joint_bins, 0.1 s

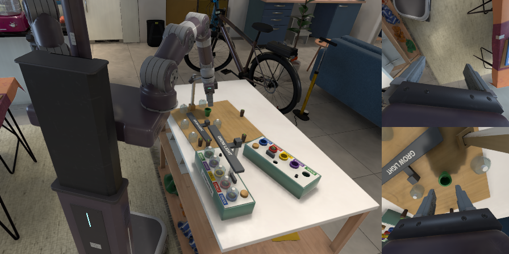R joints 11 60 13 75 -19 28 79, 535 -317 102, 5 -17 -98, 96 28 0, 49. L joints 45 23 12 103 0 42 -45, 337 464 295, 0 0 -100, 0 100 0, 94. Torso joints 835. Base. Camera -691 -436 803, 80 14 -58, 22 -97 6

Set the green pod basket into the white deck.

128 130 128 127 128 127 127 132 128 128 128 128 128 128 128 255 128 128 128 128
